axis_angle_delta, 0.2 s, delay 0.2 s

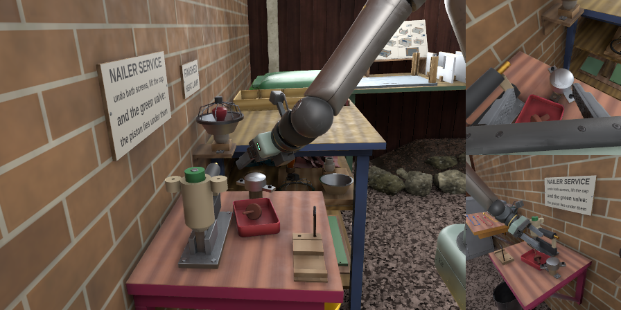R 501 -191 146, 52 -62 -59, -78 -63 -2, 85. Camera 429 643 441, 15 -94 -32, -99 -13 -6

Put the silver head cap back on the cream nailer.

position: -0.5 -5.1 -5.1; rotation: -0.16 0.12 -0.98 7.1
